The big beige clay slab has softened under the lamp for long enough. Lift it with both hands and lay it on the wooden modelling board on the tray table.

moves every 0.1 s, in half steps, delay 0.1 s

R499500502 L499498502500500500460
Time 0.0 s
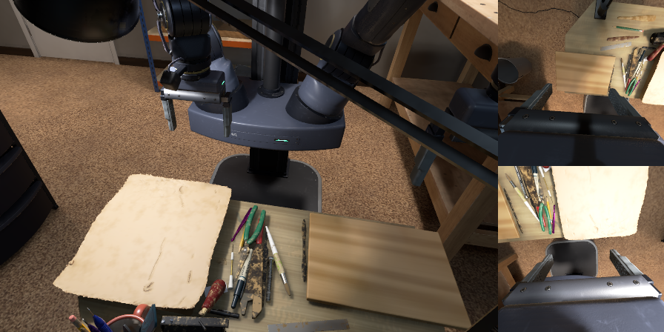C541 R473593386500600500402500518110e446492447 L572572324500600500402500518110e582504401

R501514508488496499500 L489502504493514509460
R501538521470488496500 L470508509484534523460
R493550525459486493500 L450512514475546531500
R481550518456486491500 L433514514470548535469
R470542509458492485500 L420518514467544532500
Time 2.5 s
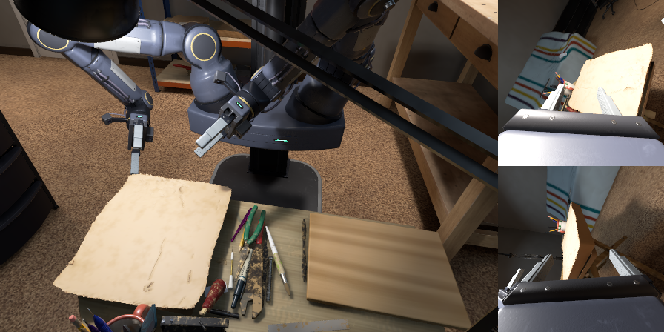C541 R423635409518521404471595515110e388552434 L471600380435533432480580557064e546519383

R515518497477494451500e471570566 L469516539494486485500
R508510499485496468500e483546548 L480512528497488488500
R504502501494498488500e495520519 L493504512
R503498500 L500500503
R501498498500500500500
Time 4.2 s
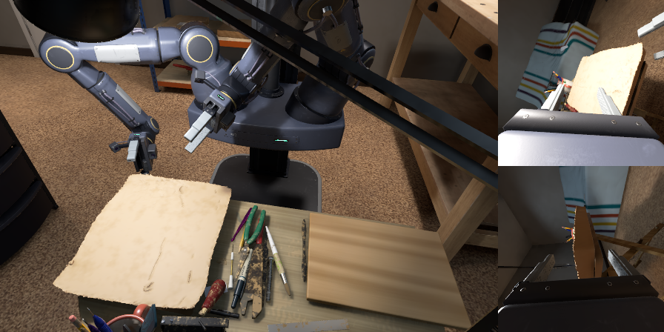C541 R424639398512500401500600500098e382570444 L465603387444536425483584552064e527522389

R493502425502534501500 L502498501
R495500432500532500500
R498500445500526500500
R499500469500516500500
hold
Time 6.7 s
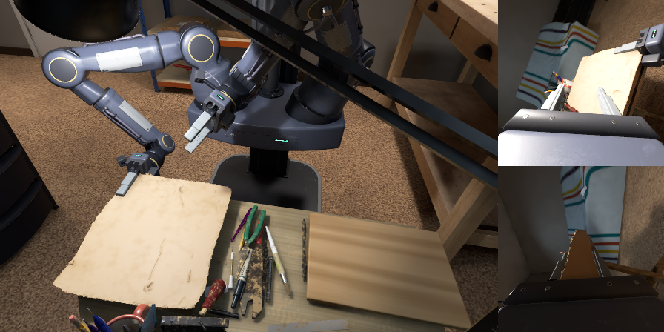C541 R421640378481501402500600501042e384578437 L465603387444536425484584552064e527522389

R502446494524500499500 L502498501
R502440491527500495500 L500498503
R502428491528500494500
R503428492529500492500 L500498503
R501432488531500494500
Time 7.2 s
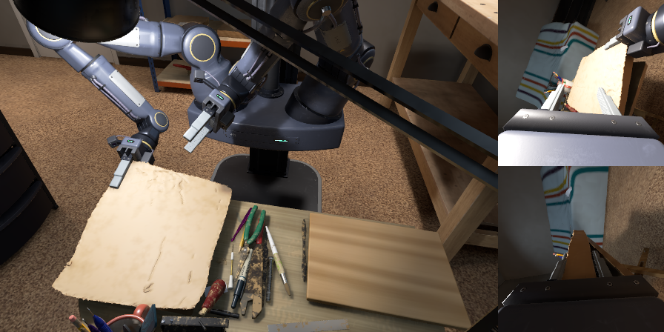C541 R421629376482525405498597526043e388550436 L465603387444536425483584552064e527522389

R500434484533500493500 L500500503
R497432478535500492500 L500500503
R495432473535500492500 L500498503
R494436475532502495500
R495446481525502494500
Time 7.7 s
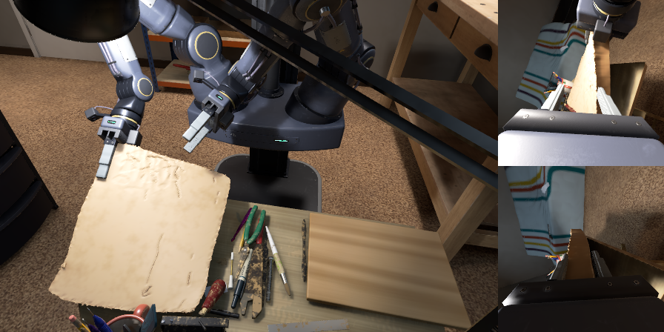C541 R421614371485554417499584555042e410511445 L464603387444536425483584552064e526522390

R497464490515502494500
R496476499
hold
hold
L502498501
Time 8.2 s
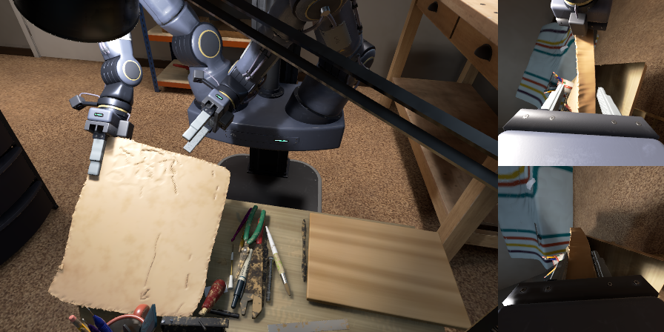C541 R421609367487564424499576565041e419503450 L464603387444536425484583553064e526522390

L500504497500498500503
L498524483500492500500
L497542472502488501500e476544479
L496546466504486501500
L497544459504484498500
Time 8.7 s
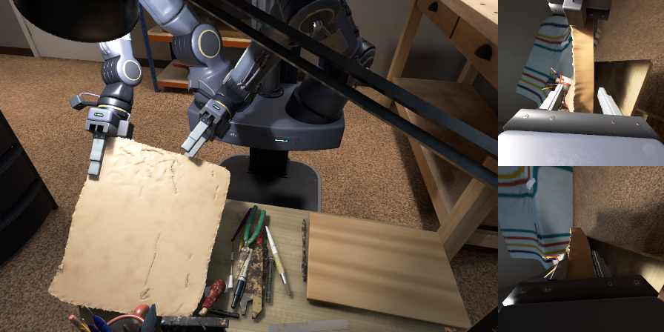C541 R421609367487564424499576565041e419503450 L463609383449537422480583552067e523527388

L496538453505480494500
L498534450507478488500
L498532448507476485500
L497528452505476484500e492522491
L498520460506480487500
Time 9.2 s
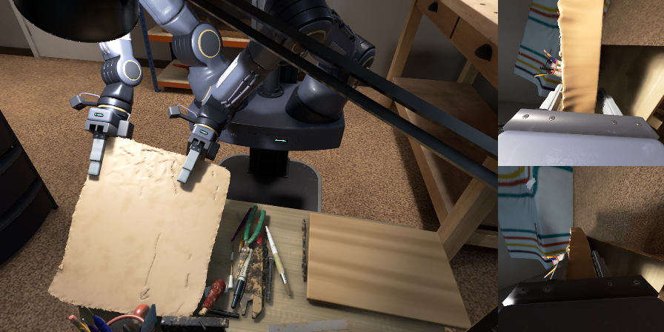C541 R421609367487564425499576565041e419503450 L462619369469545416477582552067e520534385

L501514473506486489500
L501504488502494494500
L499502494498498499460
L499502494500500500460
L499500494500502500460
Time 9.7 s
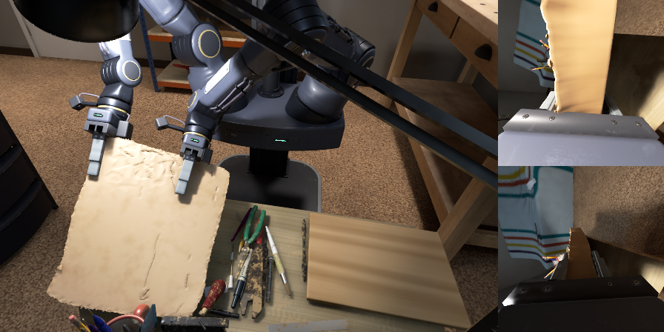C541 R421609367487564424499576565041e419503449 L462622365480548415478583552067e518537384

hold
L499500494500500500460
L498502496502500501460
L500504497503502500490
L500504497503502500490
L500502497503502500490
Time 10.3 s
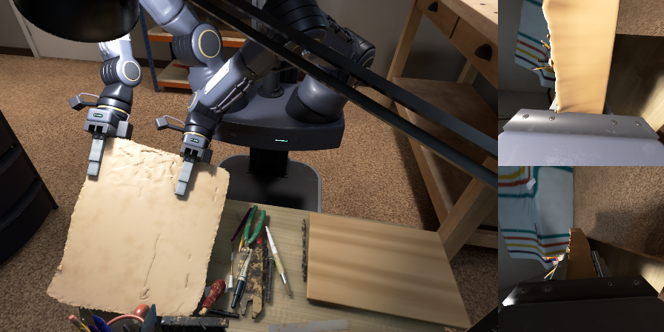C541 R421609367487564425499576565041e419503449 L462622364480548414478583551044e518537384

hold
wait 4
R499468507498506496500 L501478493504504495500
R502452507494510495500 L504452488503508490500
R505436509491512495500 L507426488501510486500e550444504
R506428512489510494500 L510412487498510483500
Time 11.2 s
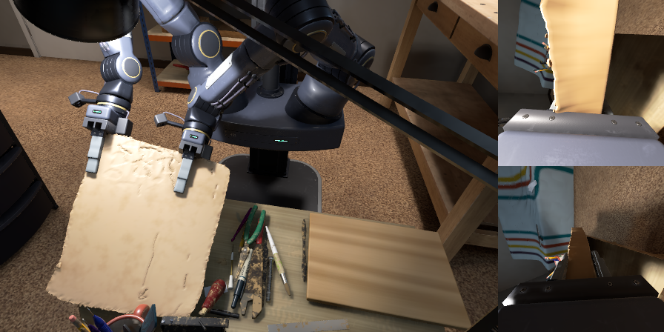C541 R421606367485563424501577564041e421501452 L462617363479550416483583553044e521532385

R507420511487510494500 L511398486495510481500
R508418509485510496500 L512388484491510480500
R508420506484510498500 L512380484485508480500e546442532
R505426507481510498500 L512384484481508482490e538452530
R505436504482510501500 L511392489481506485490
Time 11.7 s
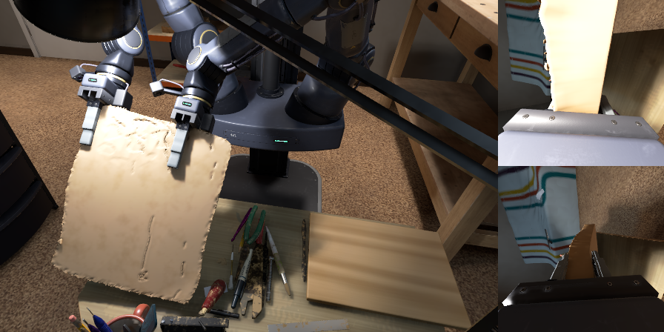C541 R423590370483561423511579560041e434495467 L464596360477559422504580559048e539516389

R503448502485508503500 L510406490480504490490
R502468501 L507436495481502495490
R499482502489502504490
L500474500
R500490500492502504500
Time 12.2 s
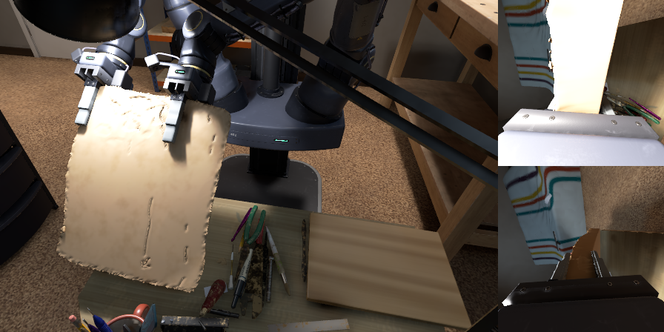C541 R424581370481557420515582555039e439493473 L466582358480559422516580557049e546509393

hold
hold
hold
R514490498492500504500 L516474502485496503500
R531492494492496501500 L533474503484494500500
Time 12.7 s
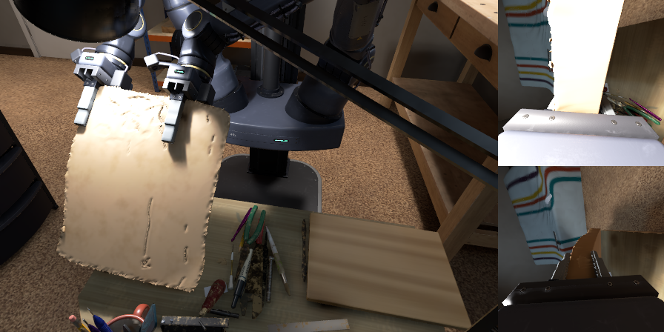C541 R424581370480557420515582555039e439493473 L466582358480559422516581557049e546509393

R550494488491492498500 L553470504484490498500
R562494483490488497500 L567468505482486496500
R576494481489486494500 L581466508484482495500
R587496480491484493500 L591466508483482492500
R597496480491484493500 L600468505483484492500e543482523
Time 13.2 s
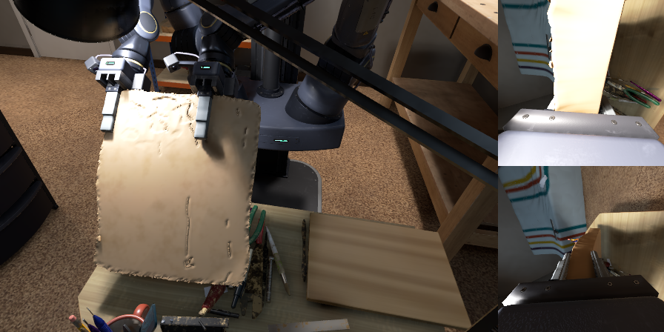C541 R439582366493557418514582555039e436493470 L482580359492559420514580558050e552505396

R600494480491488495500 L602470504484486495500e551482525
R602492484491494498500 L604472501485490496500e560478537
R601490488490498500500 L601474498e567476548
R601490495489504504500 L600478493482502504500e573478555
R597488497488508509500 L596484489481506508500e574482564
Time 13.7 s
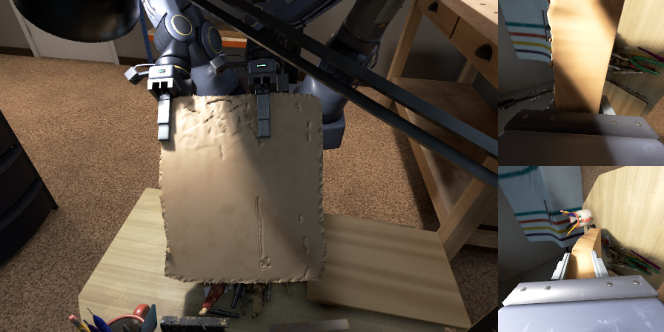C541 R466583361502556417513582556039e432495458 L510579358502558419513580558050e570500404

R593486502486510512500 L594488488480510512500e571486571
R590486502483512515500e552522383 L590490487479512514500e562490577
R590488505485514516500e577526383 L590492487478514515500e550494578
R589488504485514516500e593528398 L587492487478512515500e535498571
R580488505485512516500e599528417 L578490488479510514500e518500555
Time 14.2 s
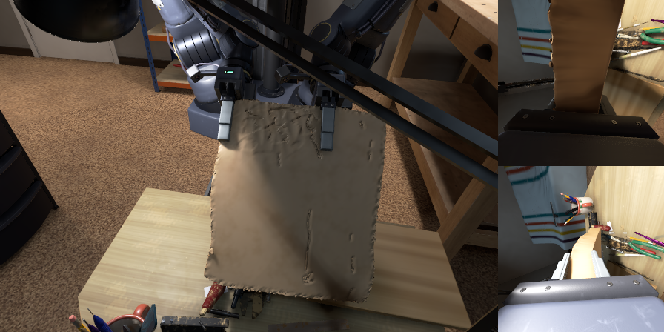C541 R491583361488552416509585552039e441498431 L535584354487553416509585552050e590495424

R570490505484510513500e596526436 L569490491480510512500e507502536
R562490506484510513500e594526452 L561488490480508512500e505506517
R565490505486510514500e595530460 L563490488482508514500e508510503
R566492504487510513500e593532469 L561490487482508514500e509512492
R571496500486508512500e597536474 L568492488480506512500e515516481
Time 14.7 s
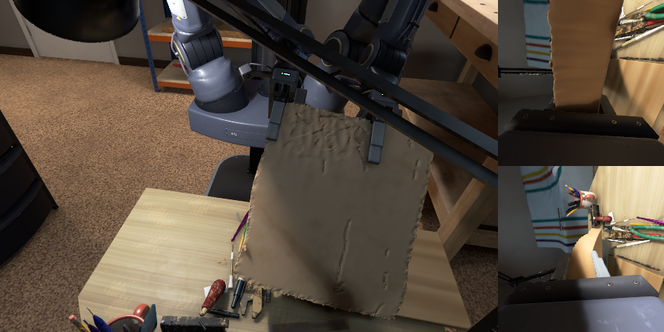C541 R511583362475547415504588547039e464504414 L554588351475549417505587549051e594494435

R581504498487506510500e599542478 L578496488481504511500e521520473
R586514494488500506500e593546482 L587500490482500506500e524522473
R580524489490494497500e574546484 L583500494484494498500e521522476
R570530486491492493500e556544483 L575498495485490493500e519520476
R558530485490490490500e542540485 L564496497485488490500e517520478
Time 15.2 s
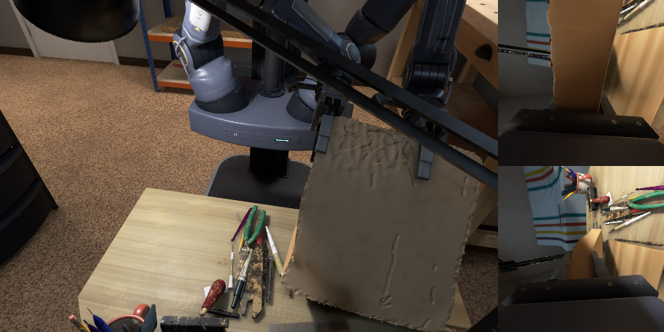C541 R534590359474545415504589546039e486514407 L576595348474548416505587548051e597496433

R546530488491490488500e534536489 L550496498485490490500e519522476
R533530493493492492500e529532490 L537500501486492492500e521522473
R522526502497496495500e525528494 L522502507490496497500e518522474
R511520511500498497500e520520498 L512502514493498499500e515520481
R505516517500500500500e517516501 L506500518494498501500e511516486
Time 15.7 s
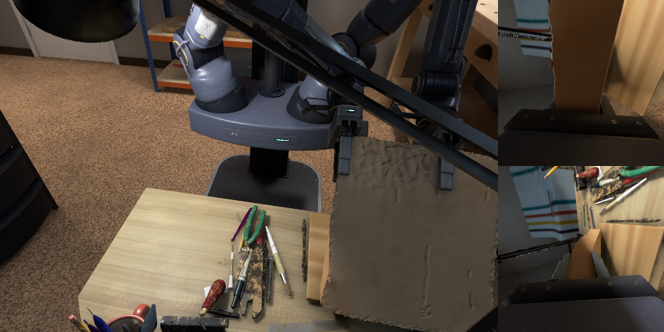C541 R544600357484549415509587549038e492522403 L588601348484551416510586550049e601498429

R502510517500500500500e514514501 L502498517496500502500e507514491
R500506513499502502500e512510504 L502494514496500502500e504512495
Re509508505 Le502508497
R499496502496500502490
hold
